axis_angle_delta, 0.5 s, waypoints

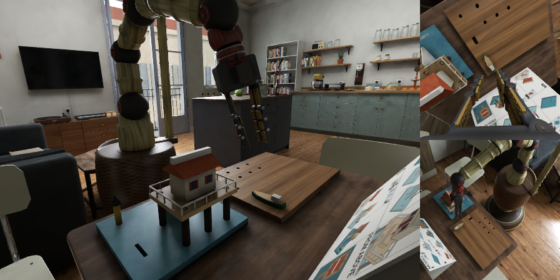R 664 95 943, 19 20 -96, 33 91 26, 34. Camera 1006 -272 1062, -79 56 -25, 58 81 -3

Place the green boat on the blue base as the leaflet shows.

position: 3.7 3.9 -8.5; rotation: -0.50 -0.07 0.86 30.7
